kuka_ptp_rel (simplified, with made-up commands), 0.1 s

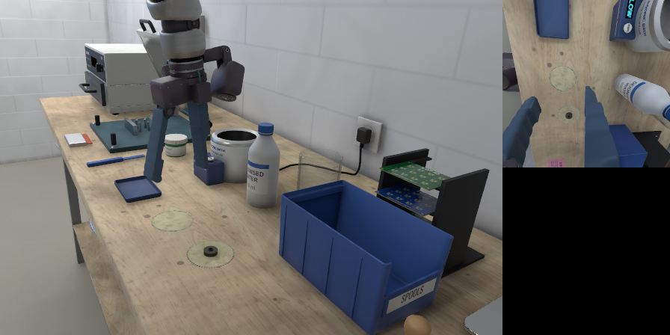R joints -19 16 2 18 -6 18 96, 632 169 124, 13 1 -99, 97 23 13, 100. Torso joints 292. Camera 321 -526 416, 50 79 -37, 85 -52 4

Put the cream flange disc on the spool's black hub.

PTP_REL {A1 0.24, A2 0.67, A3 -0.19, A4 -0.17, A5 0.62, A6 -0.08, A7 3.06}
